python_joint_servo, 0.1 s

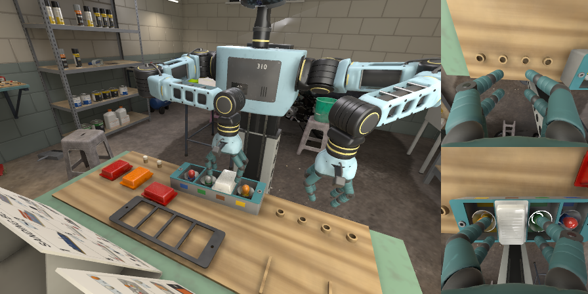R joints 83 13 -91 101 -97 88 -6, 385 32 97, 0 0 -100, 7 -100 0, 72, tips 19 -45 131, 19 43 131, -19 43 131, -19 -43 131. L joints 117 73 -125 119 -83 84 -44, 382 308 118, -12 0 -99, 5 -100 0, 33, tips 19 25 131, 19 -25 131, -19 -25 131, -19 25 131. Torso joints 727. Base. Camera 878 236 464, -81 -37 -47, -43 90 4
right.servo_j([1.449, 0.233, -1.596, 1.760, -1.701, 1.541, -0.106])
right.gripper.move(0.072)
right.move_thumb(0.019, -0.045, 0.131)
right.move_index(0.019, 0.043, 0.131)
right.move_middle(-0.019, 0.043, 0.131)
right.move_ring(-0.019, -0.043, 0.131)
left.servo_j([2.040, 1.275, -2.174, 2.077, -1.446, 1.459, -0.776])
left.gripper.move(0.033)
left.move_thumb(0.019, 0.025, 0.131)
left.move_index(0.019, -0.025, 0.131)
left.move_middle(-0.019, -0.025, 0.131)
left.move_ring(-0.019, 0.025, 0.131)
torso.move(0.727)
base.move(0.000, 0.000, 0.000)

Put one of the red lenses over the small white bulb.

right.servo_j([1.479, 0.379, -1.564, 1.791, -1.663, 1.563, -0.198])
right.gripper.move(0.093)
right.move_thumb(0.019, -0.055, 0.131)
right.move_index(0.019, 0.055, 0.131)
right.move_middle(-0.019, 0.055, 0.131)
right.move_ring(-0.019, -0.055, 0.131)
left.servo_j([2.040, 1.273, -2.173, 2.077, -1.445, 1.458, -0.774])
left.gripper.move(0.034)
